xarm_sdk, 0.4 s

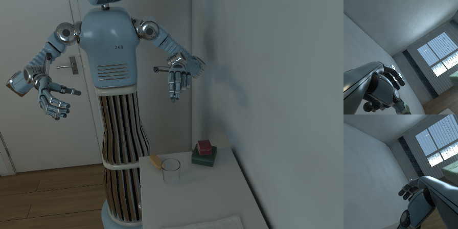R 561 -108 449, 15 93 -33, 99 -12 12, 108, tips 16 23 126, 25 155 127, 7 155 127, -11 156 122, -28 156 103. L 500 247 390, 59 -14 -79, -80 3 -60, 75, tips 16 -43 128, 26 -135 128, 6 -134 127, -9 -63 72, -21 -60 63. Camera 1487 132 931, -84 9 -53, 13 99 -4
right.set_servo_cartesian([561.0, -107.8, 449.2, 160.3, -69.5, 101.6])
right.set_gripper_position(850)
right.move_thumb(16.1, 22.8, 126.3)
right.move_index(24.9, 155.3, 127.3)
right.move_middle(6.5, 155.1, 127.3)
right.move_ring(-11.4, 155.8, 122.5)
right.move_little(-28.0, 155.9, 103.0)
left.set_servo_cartesian([499.7, 247.3, 389.8, -142.7, -5.2, -96.1])
left.set_gripper_position(591)
left.move_thumb(16.1, -43.0, 127.8)
left.move_index(25.6, -134.8, 127.6)
left.move_middle(6.5, -134.2, 127.2)
left.move_ring(-9.4, -62.9, 71.9)
left.move_little(-20.7, -60.4, 63.0)

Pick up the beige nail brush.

right.set_servo_cartesian([561.1, -107.8, 449.6, 160.1, -69.5, 101.7])
left.set_servo_cartesian([480.7, 194.8, 295.6, -147.9, 12.5, -110.2])
left.move_thumb(16.1, -43.1, 128.4)
left.move_index(25.7, -134.6, 127.5)
left.move_middle(6.5, -134.4, 127.2)
left.move_ring(-9.6, -63.0, 71.5)
left.move_little(-20.0, -60.5, 63.1)
